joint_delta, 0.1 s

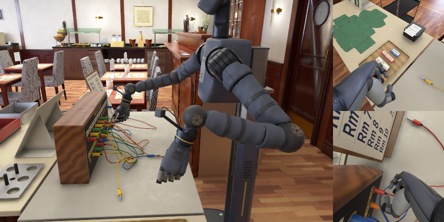R joints 38 49 -51 80 -115 58 -52, 605 -297 92, 42 72 -56, -1 -61 -79, 11, tips 18 29 107, 17 66 108, 6 43 74, -10 40 66, -21 39 60. L joints -43 36 46 133 50 -82 81, 302 446 188, 26 -50 -82, -31 -85 42, 11, tips 18 -29 107, 18 -66 107, 6 -43 74, -10 -41 66, -21 -39 60. Torso joints 789. Camera 294 1161 635, -1 -95 -31, -100 0 1

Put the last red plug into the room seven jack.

R476569502586472510551501t500500500i500500500m500500500r500500500l500500500 L501500499499500500500501t500500500i500501500m500500500r500500500l500500500
